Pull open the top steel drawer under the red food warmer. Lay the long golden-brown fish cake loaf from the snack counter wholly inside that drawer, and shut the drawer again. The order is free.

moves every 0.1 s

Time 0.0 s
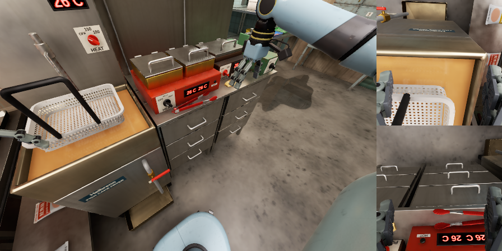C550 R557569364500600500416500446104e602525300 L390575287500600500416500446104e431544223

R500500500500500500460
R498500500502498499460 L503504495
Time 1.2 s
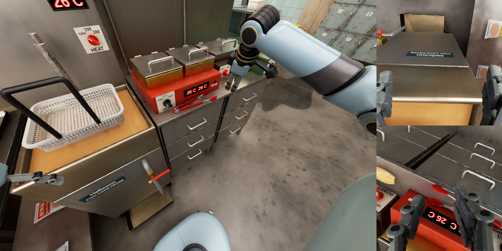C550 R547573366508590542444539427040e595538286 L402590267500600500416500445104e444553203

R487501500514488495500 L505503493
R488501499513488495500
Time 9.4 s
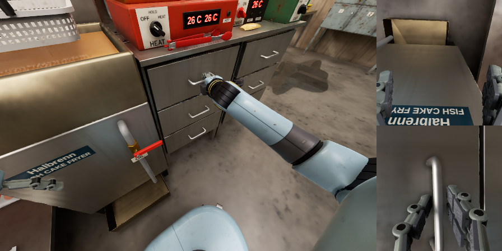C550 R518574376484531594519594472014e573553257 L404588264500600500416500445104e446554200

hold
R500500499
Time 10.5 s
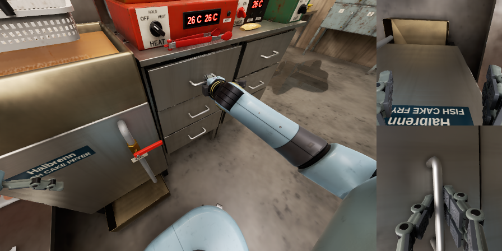C550 R520573372484532593517594471010e575552255 L404588264500600500416500445104e446554200

R522500466
R524500463
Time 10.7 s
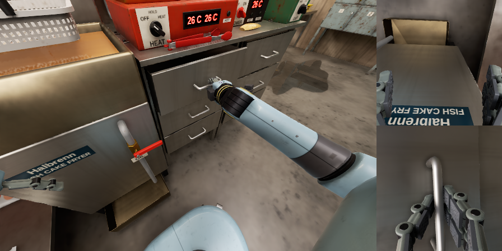C550 R525573365484532593517594471010e580550250 L404588264500600500416500445104e446554200

R525500461
R525500461
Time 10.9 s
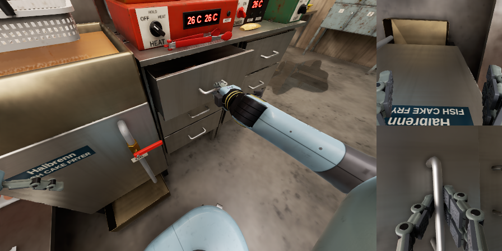C550 R530573358484532593517594471010e586547244 L404588264500600500416500445104e446554200

R525500461
R525500461
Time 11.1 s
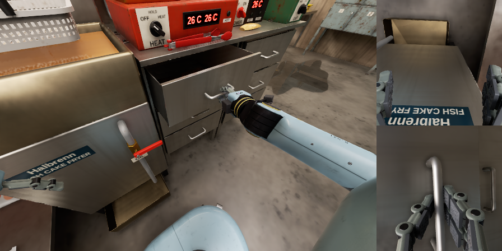C550 R534573352484532593517594471010e593543237 L404588264500600500416500445104e446554200

R525500461
R525501461
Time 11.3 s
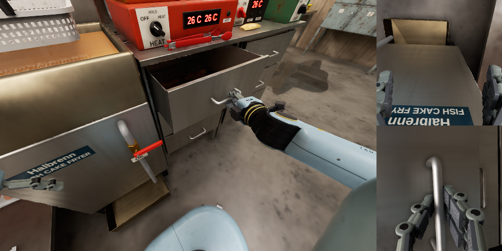C550 R540573342484532593517594471010e598538232 L404588264500600500416500445104e446554200

R525501462
R523500464500500499500
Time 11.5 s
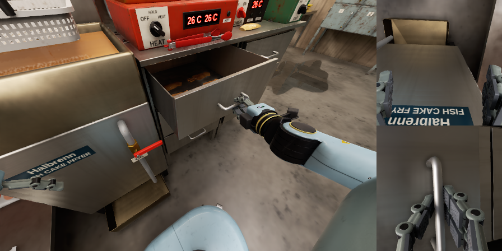C550 R544573337484531594517594471010e604532226 L404588264500600500416500445104e446554200

R519500470
R513500479
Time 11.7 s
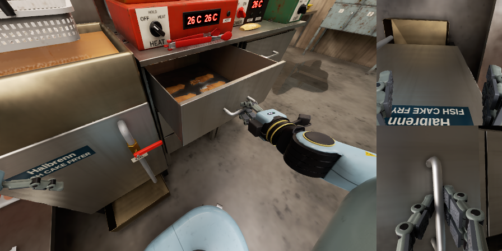C550 R548573329484532593516594471010e607527222 L404588264500600500416500445104e446554200

R507501489
hold
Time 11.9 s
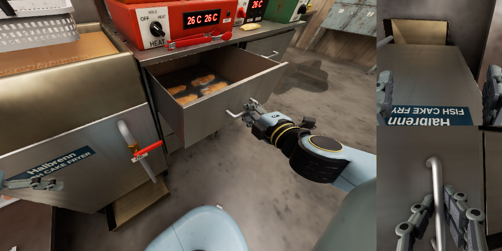C550 R549573328484532593516594471010e609525221 L404588264500600500416500445104e446554200

hold
R500500500500500500500
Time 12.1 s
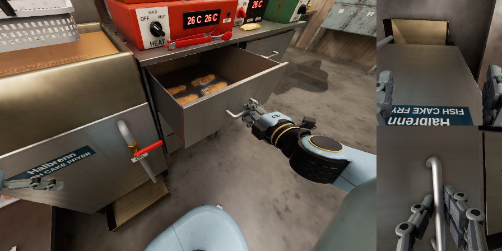C550 R549573328484532593516594471010e609525221 L404588264500600500416500445104e446554200

hold
hold
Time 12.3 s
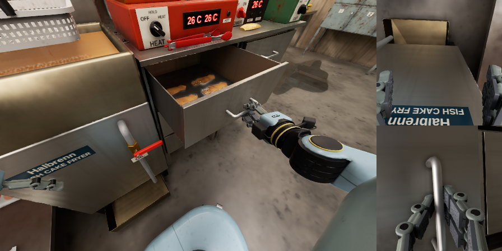C550 R549573328484532593515594470010e609525221 L404588264500600500416500445104e446554200

hold
R500500500500500500500
hold
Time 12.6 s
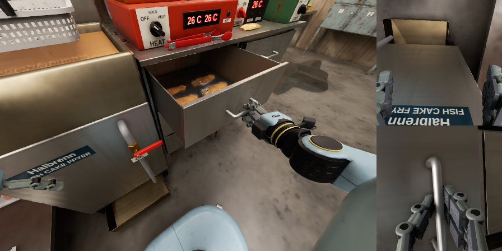C550 R549573328484532593515594470010e609525221 L404588264500600500416500445104e446554200

hold
hold
hold
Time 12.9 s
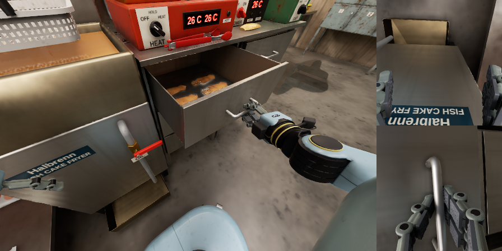C550 R549573328484532593515594470009e609525221 L404588264500600500416500445104e446554200

R500500500500500499540
R500500500500500499540
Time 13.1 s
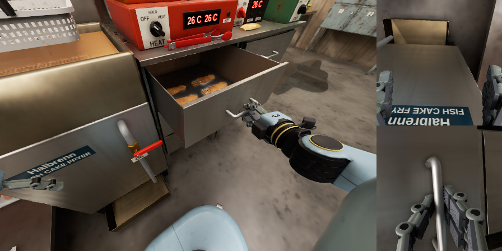C550 R549573328484532593515594470011e609525221 L404588264500600500416500445104e446554200

R500500500501499499540
R500499500501499500540
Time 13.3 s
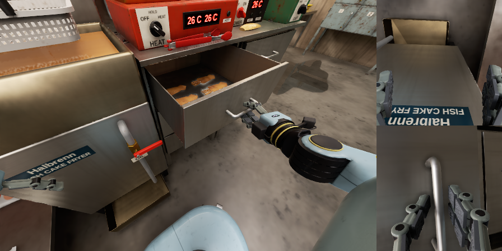C550 R549573328484532593515594470032e609525221 L404588264500600500416500445104e446554200

R500499500500500500540
R500499500500500500540
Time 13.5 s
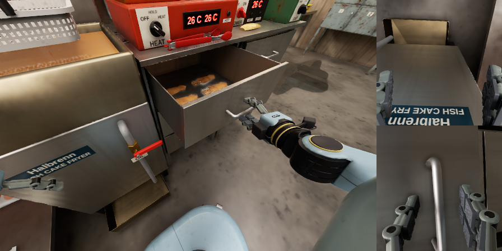C550 R549573328484532593515594470060e609525221 L404588264500600500416500445104e446554200

R500500500500500500536
hold
